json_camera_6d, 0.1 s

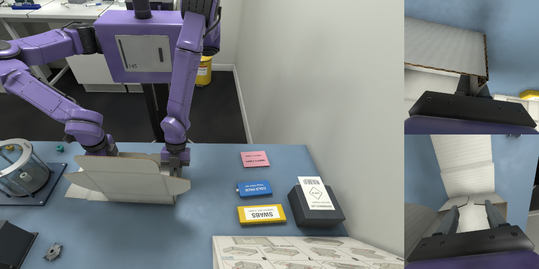R -308 115 659, -1 69 73, 3 -73 69, 60. L -92 165 694, -4 94 34, 100 4 -1, 13. Base. Camera 655, 2 -68 -73
{"right": {"position": [-0.308, 0.115, 0.659], "rotation": [-1.000, -0.028, 0.007, 0.025, -0.727, 0.686], "gripper": 0.060}, "left": {"position": [-0.092, 0.165, 0.694], "rotation": [0.020, -0.343, 0.939, 0.999, 0.041, -0.006], "gripper": 0.013}, "base": [0.000, 0.000, 0.000]}

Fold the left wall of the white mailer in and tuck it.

{"right": {"position": [-0.309, 0.122, 0.664], "rotation": [-1.000, -0.028, 0.006, 0.024, -0.733, 0.680], "gripper": 0.060}, "left": {"position": [-0.093, 0.168, 0.695], "rotation": [0.017, -0.345, 0.939, 0.999, 0.037, -0.005], "gripper": 0.000}, "base": [0.000, 0.000, 0.000]}
